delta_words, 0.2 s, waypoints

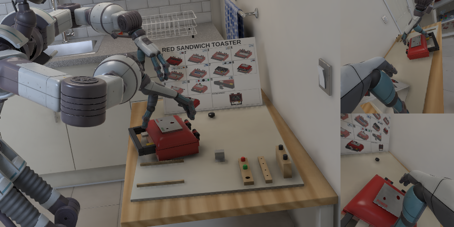R -82 648 1635, 4 100 -9, 97 -2 24, 119, tips 21 -28 144, 30 144 145, 6 144 146. L -145 575 2006, 0 100 0, -73 0 68, 115, tips 22 10 153, 30 -125 155, 6 -126 155. Base. Camera 754, -4 35 93, 99 11 0

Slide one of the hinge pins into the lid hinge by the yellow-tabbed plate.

R left 1 up 8 tipaway 0t500500499i500500499m500500500 L right 0t500500500i500500500m500500500 B500500500
